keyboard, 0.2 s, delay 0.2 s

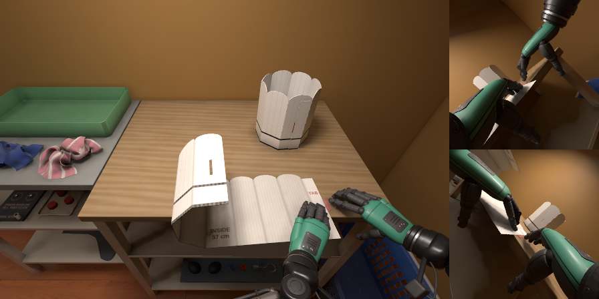R 329 534 316, -23 82 52, -55 -55 62, 96, tips 15 -12 123, 21 105 124, 4 106 126, -13 107 122, -28 105 102. L 224 545 283, 21 78 59, -48 60 -64, 96, tips 15 12 123, 20 -109 123, 4 -108 125, -12 -107 122, -28 -104 102. Base. Head 0 36. Camera 1319, 0 67 74, 100 0 0

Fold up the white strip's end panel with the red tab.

R> a7 L> index 0 2 1
